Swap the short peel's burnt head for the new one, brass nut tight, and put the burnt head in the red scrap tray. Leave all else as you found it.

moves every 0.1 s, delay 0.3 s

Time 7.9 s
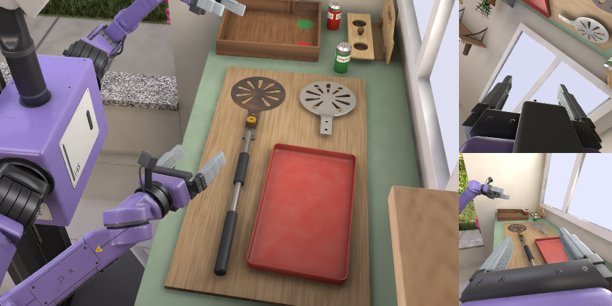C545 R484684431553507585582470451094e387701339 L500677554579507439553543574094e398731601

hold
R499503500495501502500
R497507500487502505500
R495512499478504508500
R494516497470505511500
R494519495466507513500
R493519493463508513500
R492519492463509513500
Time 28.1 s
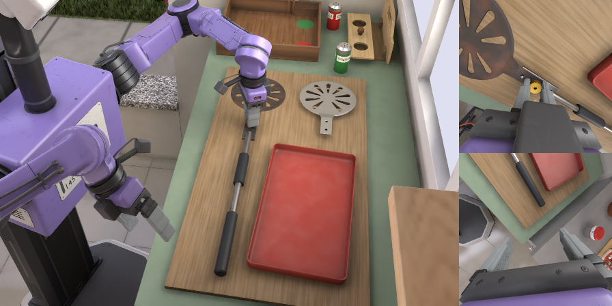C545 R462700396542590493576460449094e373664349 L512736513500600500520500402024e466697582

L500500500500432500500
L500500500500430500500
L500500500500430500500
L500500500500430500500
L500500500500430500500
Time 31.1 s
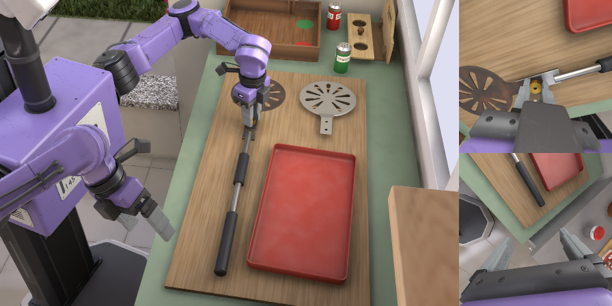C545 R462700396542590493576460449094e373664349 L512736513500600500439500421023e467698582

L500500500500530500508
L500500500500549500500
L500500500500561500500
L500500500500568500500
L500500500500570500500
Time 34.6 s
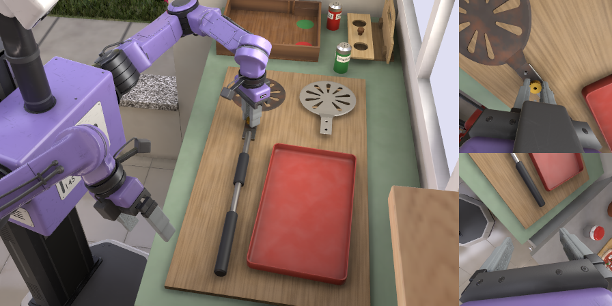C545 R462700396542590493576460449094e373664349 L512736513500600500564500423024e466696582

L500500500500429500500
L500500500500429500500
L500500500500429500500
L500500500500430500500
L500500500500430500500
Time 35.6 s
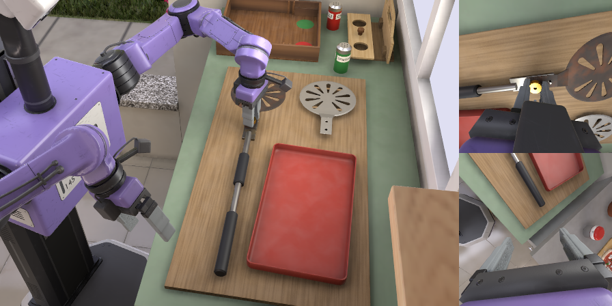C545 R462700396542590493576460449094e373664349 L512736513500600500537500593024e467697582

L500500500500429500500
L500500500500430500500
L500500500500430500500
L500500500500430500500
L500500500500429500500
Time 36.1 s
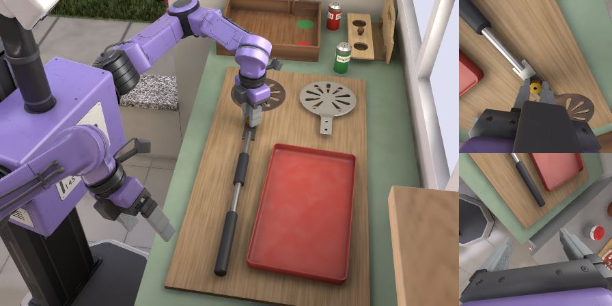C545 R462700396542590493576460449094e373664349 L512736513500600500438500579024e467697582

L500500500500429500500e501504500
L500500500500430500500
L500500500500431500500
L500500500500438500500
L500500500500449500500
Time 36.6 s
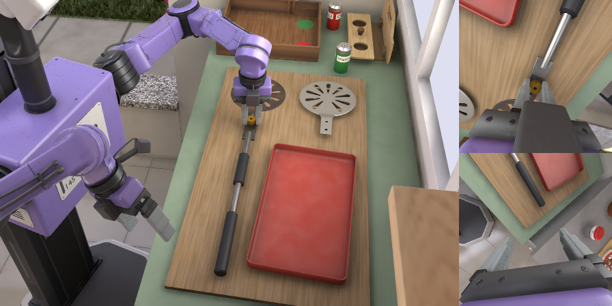C545 R462700396542590493576460449094e373664349 L512736513500600500401500486024e467698582

L500500500500468500500
L500500500500484500500
hold
hold
hold
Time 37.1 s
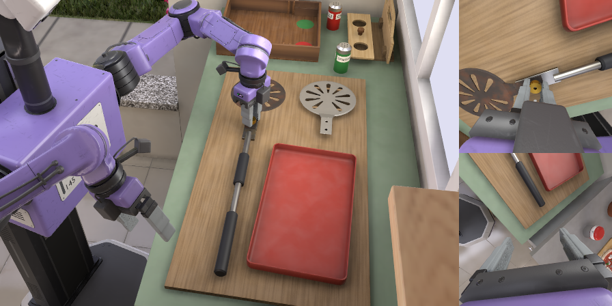C545 R462700396542590493576460449094e373664349 L512736513500600500438500422024e467698582

L500500500500514500510
L500500500500530500507
L500499500500549500500
L500499500500561500500
L500500500500568500500
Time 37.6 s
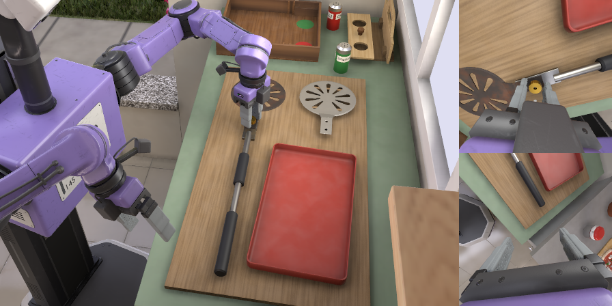C545 R462700396542590493576460449094e373664349 L512736513500600500434500425034e467698582

L500500500500570500500
L499500500500570500500
L499500500500570500500
L500500500500570499500
L500500500500570499500
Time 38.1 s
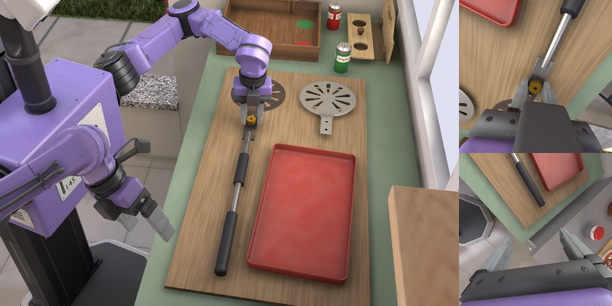C545 R462700396542590493576460449094e373664349 L512736513500600500400500507031e467698582

L500500500500571500500
L500500500500571500500
L500500500500571500500
L500500500500570500500
L500500500500570500500
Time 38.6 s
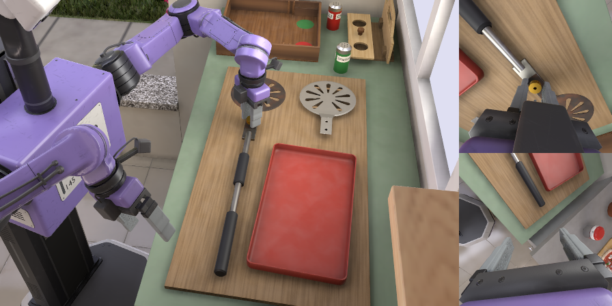C545 R462700396542590493576460449094e373664349 L512736513500600500455500589031e466697582

L500500500500570500500
L500500500500570500500e501502501
L500499500500570500500
L500500500500570500500
L500500500499571500500
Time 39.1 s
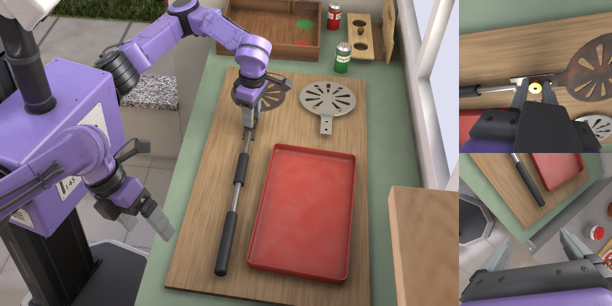C545 R462700396542590493576460449094e373664349 L512736513500600500554500584031e466697582

L500500500499571500500
L500500500500570500500
L500500500500570500500
L500500500500570500500
L500499500500571500500
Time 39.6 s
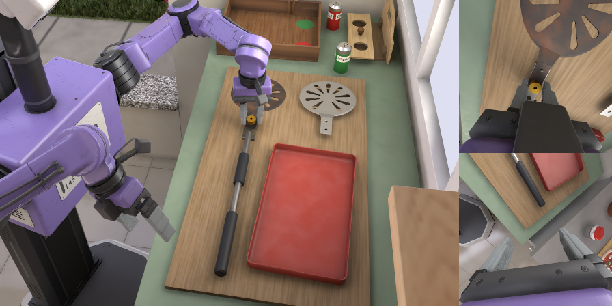C545 R462700396542590493576460449094e373664349 L512736513500600500600500495031e466697582

L500499500500569500500
L500500500500562500500
L500500500500548500469
L500500500500518500500
L500500500500486500500
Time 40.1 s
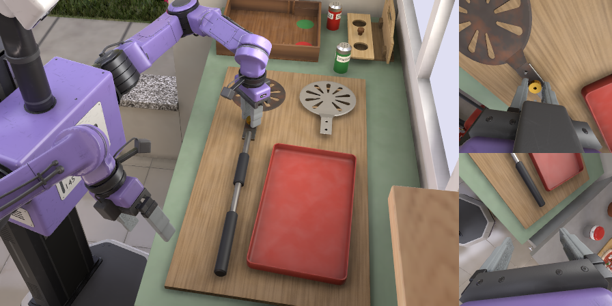C545 R462700396542590493576460449094e373664349 L512736513500600500547500412031e466697582

L500500500500457500500
L500500500500441500500
L500500500500433500500
L500500500500430500500
L500500500500429500500e502503499
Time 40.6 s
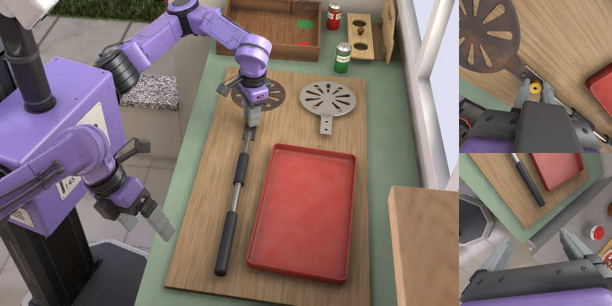C545 R462700396542590493576460449094e373664349 L512736513500600500547500412024e466696582

L500500500500429500500
L500500500500430500500
L500500500500430500500
L500500500500430500500
L500500500500429500500
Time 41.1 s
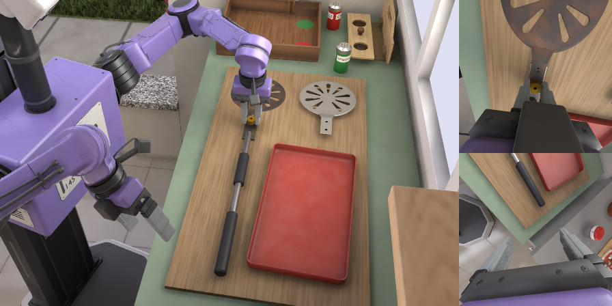C545 R462700396542590493576460449094e373664349 L512736513500600500600500495024e466697582

L500500500500429500500
L500500500500429500500
L500500500500430500500
L500500500500430500500
L500500500500430500500
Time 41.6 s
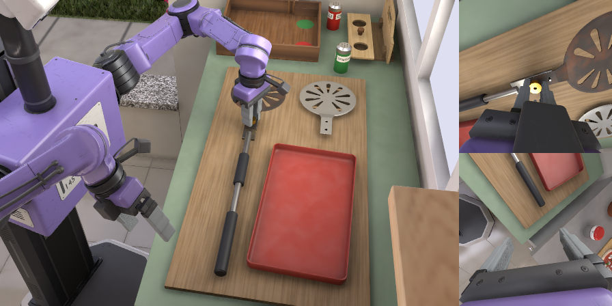C545 R462700396542590493576460449094e373664349 L512736513500600500555500584024e466697582

L500500500500430500500
L500500500500430500500
L500500500500429500500
L500500500500429500500
L500500500500429500500
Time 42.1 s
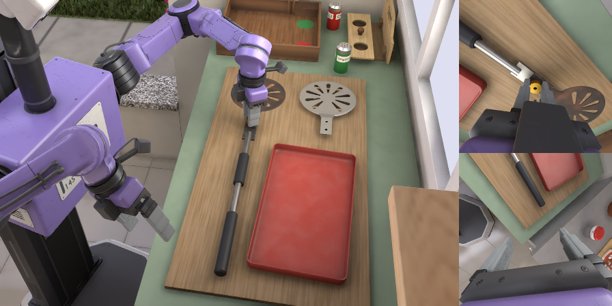C545 R462700396542590493576460449094e373664349 L512736513500600500456500590024e467697582

L500500500500430500500
L500500500500430500500
L500499500500430500500e501504500
L500499500500431500500
L500500500500438500500
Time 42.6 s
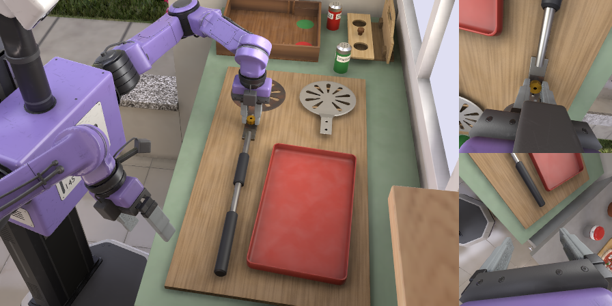C545 R462700396542590493576460449094e373664349 L512736513500600500400500507024e467697582

L500499500500449500500
L500498500500468500500
L500496500500484500500
L500493500
L500491500
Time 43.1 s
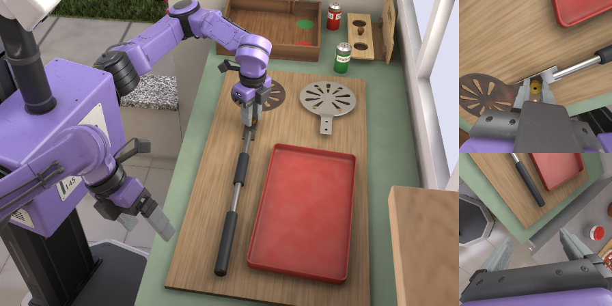C545 R462700396542590493576460449094e373664349 L512736513500600500433500426024e467698582

L500490500
L500491499
L500493499
L499495500
hold
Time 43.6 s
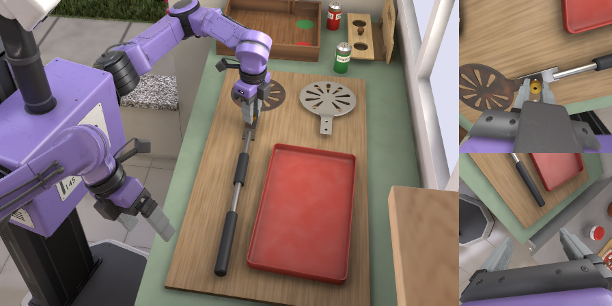C545 R462700396542590493576460449094e373664349 L512733513500600500439500420024e467698581

hold
L500499500
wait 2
L501500500500510500500
L503500501500521500500
L505500502500538500500
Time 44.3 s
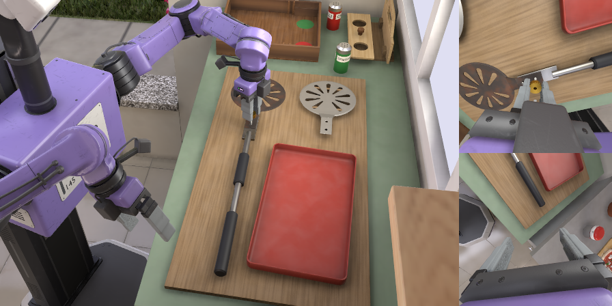C545 R462700396542590493576460449094e373664349 L512731513500600500439500420024e468697581

L507500503500550500500
L508500504500558500500
L509501504500561500500
L509500504500562500500
L509500504500562499500
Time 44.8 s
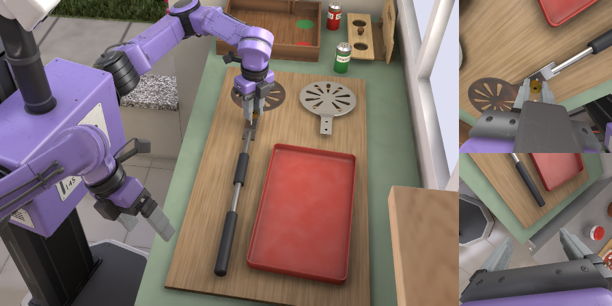C545 R462700396542590493576460449094e373664349 L513731514500600500415500447024e468697581

L509500504500563499500
L509500504500563500500
L509500503500563500500e503501499
L509500503500562500500
L509501504500562500500
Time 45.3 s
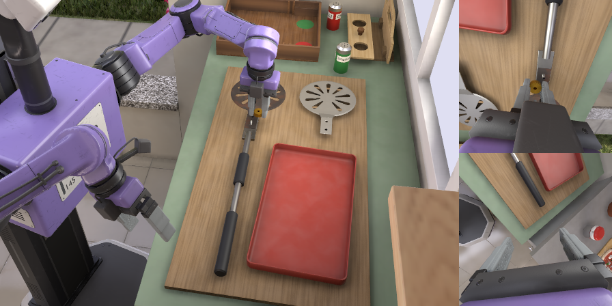C545 R462700396542590493576460449094e373664349 L517731515500600500406500535024e468696580

L509501504500563500500
L508500504500563499500
L508500504500563499500
L508500504500562500500
L509500504500563500500
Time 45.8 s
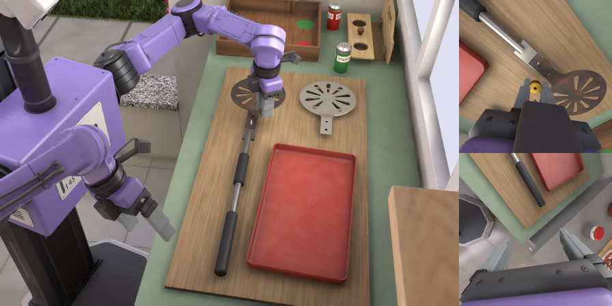C545 R462700396542590493576460449094e373664349 L521732517500600500472500596024e469696580

L509500503500563500500
L508501503500563500500
L506505502500563500500
L504510502500562500500
L502514501500558500500
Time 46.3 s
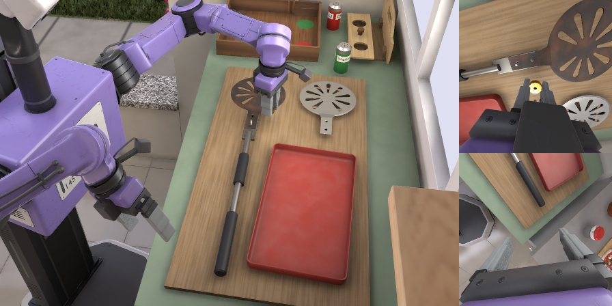C545 R462700396542590493576460449094e373664349 L525732519500600500560500580024e469695579

L501516501500552500500
L500515500500537500500
L500513500500521500500
L500508500
L500504500
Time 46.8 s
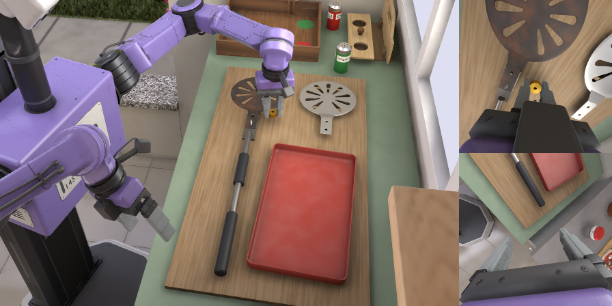C545 R462700396542590493576460449094e373664349 L527736519500600500600500504024e469694579

hold
L499500500500500500500
hold
L499500500500501500510
L500500500
L500499500
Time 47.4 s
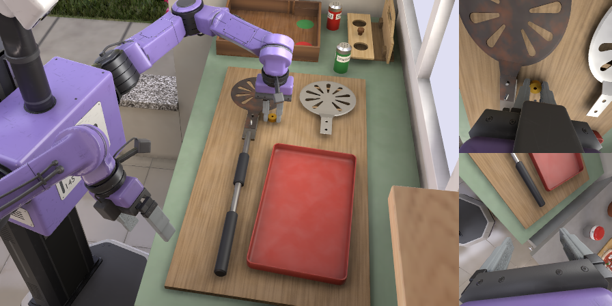C545 R462700396542590493576460449094e373664349 L527739519500600500599500486024e469695580

L499492500
L495485501
L480484503
L464489505
L460497506
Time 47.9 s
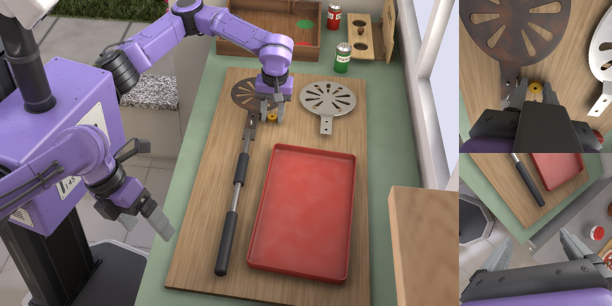C545 R462700396542590493576460449094e373664349 L526739519500600500599500485034e469695580

L468502505
L481504503
hold
hold
hold
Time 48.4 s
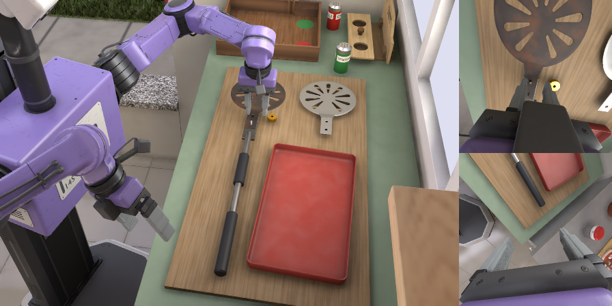C545 R461700396542590493576460449094e373664349 L515735521501600500599499485034e463699585

hold
L501501499
L502503499
L503504498500499500500
L502506499
L501506499
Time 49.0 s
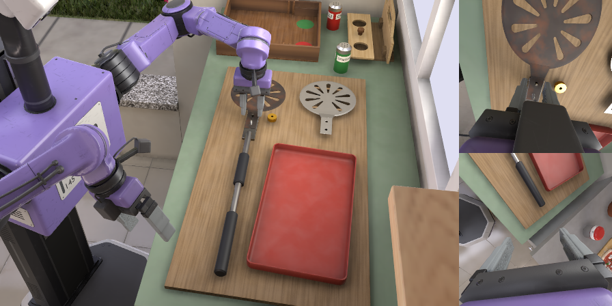C545 R462700396542590493576460449094e373664349 L513736521500600500599500485034e462700585

L500507500
L500506500
L500506500
L500505500
L500500500
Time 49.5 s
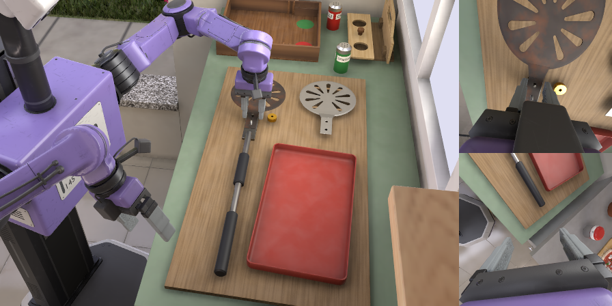C545 R462700396542590493576460449094e373664349 L514738521500600500599500486034e462700585

hold
hold
hold
hold
hold
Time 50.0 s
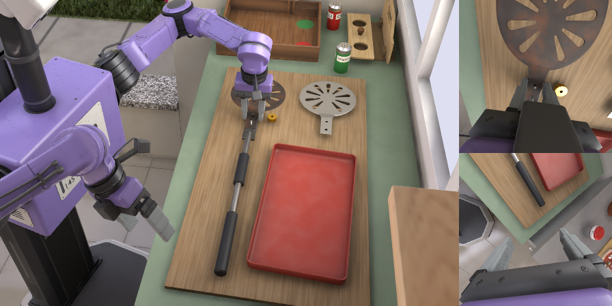C545 R462700396542590493576460449094e373664349 L513739521500600500599500486034e462700585

hold
L500499500500500500466
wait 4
L500498500
L500496500
L500494500
L500491500
